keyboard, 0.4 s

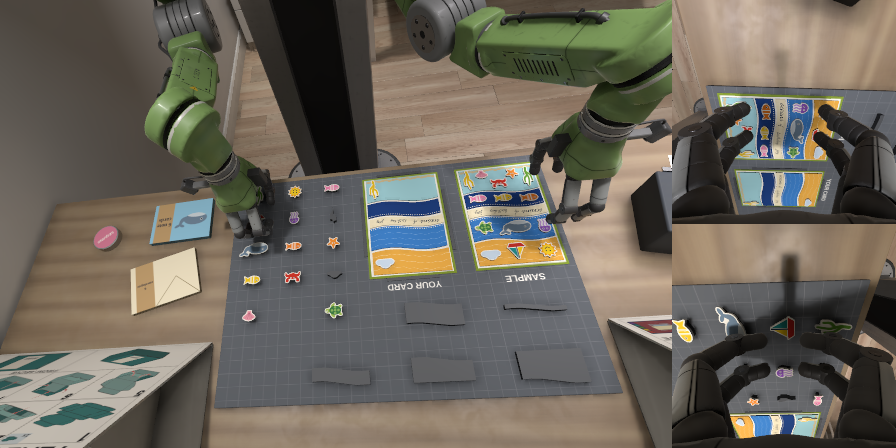R -226 577 336, 9 100 0, -3 0 100, 31, tips 18 -24 131, 18 23 131, -18 23 131, -18 -23 131. L 277 534 317, 0 100 0, 3 0 -100, 76, tips 18 46 147, 18 -46 147, -18 -46 147, -18 46 147. Base. Camera 1415, -13 88 47, 99 15 0

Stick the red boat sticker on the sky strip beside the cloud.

R> f10
